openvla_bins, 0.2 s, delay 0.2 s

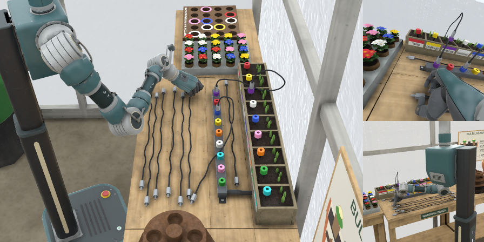R 41 -133 1902, 14 44 89, 95 19 -24, 14, tips 17 27 106, 17 67 107, 6 44 74, -10 40 66, -21 39 60. Base. Camera 1192, -3 -74 -67

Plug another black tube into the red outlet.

136 129 129 128 128 128 37 128 128 128 128 128 128 128 128 128 128 128 128 128 128 128 128 128 128
